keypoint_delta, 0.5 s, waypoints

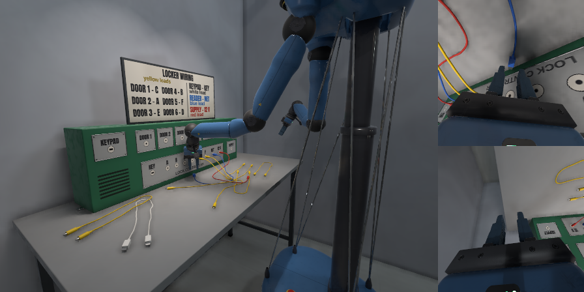R 460 168 1484, -42 88 21, -45 0 -89, 28. L -147 296 1076, -5 92 38, -99 1 -14, 28. Base. Camera 1157, 0 17 99, 100 2 0

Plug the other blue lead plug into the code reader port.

R501500500 L500545503497500501496500503 B500500500
